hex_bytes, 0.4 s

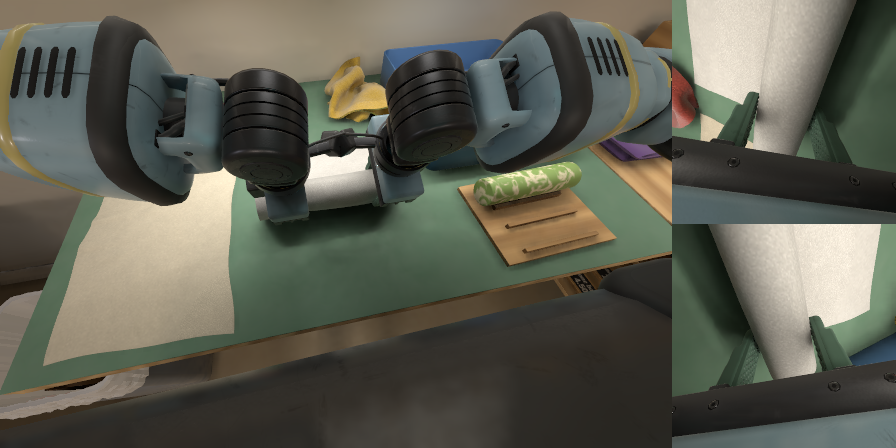R 69 330 289, -7 92 39, -18 -40 90, 52. L -74 330 259, -8 92 39, 18 40 -90, 52. Base. Head -12 58. Camera 388, 0 85 53, 100 0 0

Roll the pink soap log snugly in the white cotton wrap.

7FF6E47D97008168088C28009277D29097FA7EC8CC800800800800800
